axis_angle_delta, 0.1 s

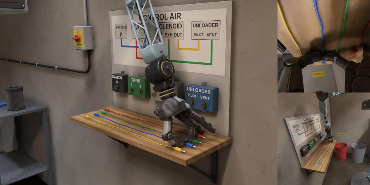R 476 -508 4, -7 -38 -92, 91 -40 9, 2, tips 0 -16 155, 30 122 159, 0 10 157, -30 121 160. Camera -527 -886 433, 85 48 -21, 48 -88 -3

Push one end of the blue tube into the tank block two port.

position: 0.0 0.0 -0.1; rotation: -0.11 0.62 -0.77 0.1; gripper: 0.6; thumb: 0.0 -0.1 0.2; index: 0.0 0.1 -0.1; middle: 0.0 0.0 0.2; ring: 0.0 0.2 -0.2
